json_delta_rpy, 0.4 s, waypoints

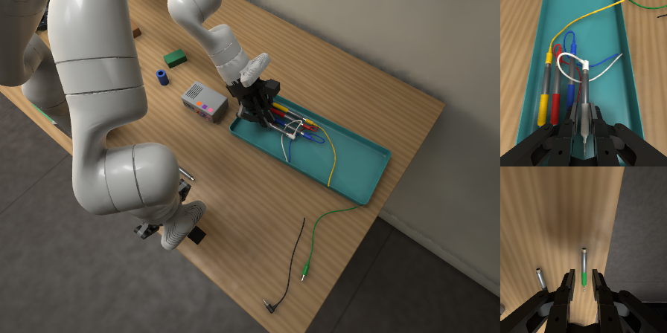R 288 -606 73, -15 14 -98, -70 -72 0, 26. L 532 -368 34, 42 -35 -84, -64 -77 0, 17. Camera 456 -775 654, 3 40 -92, 99 -12 -2

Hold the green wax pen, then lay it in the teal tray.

{"right": {"position": {"x": -0.7, "y": 1.4, "z": -44.3}}, "left": {"position": {"x": -6.3, "y": 5.1, "z": 52.1}}}
